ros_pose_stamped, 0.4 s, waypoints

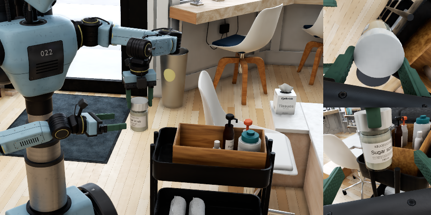R 379 124 898, 23 97 -10, 97 -22 11, 110. L 407 204 955, 0 1 -100, 39 92 0, 66. Camera 1720 -743 1683, -71 57 -42, 62 79 1
right_pose: {position: {x: 0.3786, y: 0.1238, z: 0.8977}, orientation: {x: -0.554, y: -0.492, z: -0.550, w: 0.386}}
right_gripper: {position: 0.1100}
left_pose: {position: {x: 0.4071, y: 0.2039, z: 0.9551}, orientation: {x: -0.202, y: -0.979, z: -0.003, w: 0.002}}
left_gripper: {position: 0.0657}

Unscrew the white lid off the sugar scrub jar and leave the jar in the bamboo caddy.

right_pose: {position: {x: 0.3736, y: 0.1303, z: 0.8917}, orientation: {x: -0.579, y: -0.409, z: -0.579, w: 0.403}}
left_pose: {position: {x: 0.4071, y: 0.2039, z: 0.9571}, orientation: {x: -0.199, y: -0.980, z: -0.001, w: 0.003}}
left_gripper: {position: 0.0558}
